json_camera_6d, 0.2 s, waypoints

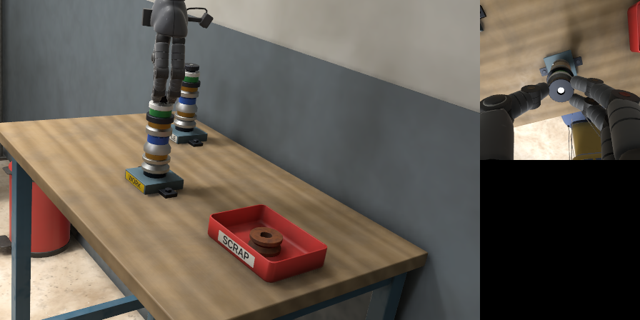R -153 -140 1156, -13 92 36, 28 38 -88, 30, tips 0 -27 176, 15 25 177, -15 25 177. Camera 497, 14 -93 -35
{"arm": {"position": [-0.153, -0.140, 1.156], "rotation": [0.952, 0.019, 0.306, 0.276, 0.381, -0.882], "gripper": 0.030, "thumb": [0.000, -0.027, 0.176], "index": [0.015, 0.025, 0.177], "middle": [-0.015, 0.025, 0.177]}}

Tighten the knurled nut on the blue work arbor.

{"arm": {"position": [-0.153, -0.139, 1.156], "rotation": [0.970, 0.198, -0.143, -0.201, 0.315, -0.927], "gripper": 0.015, "thumb": [0.000, -0.014, 0.172], "index": [0.015, 0.017, 0.175], "middle": [-0.015, 0.017, 0.175]}}
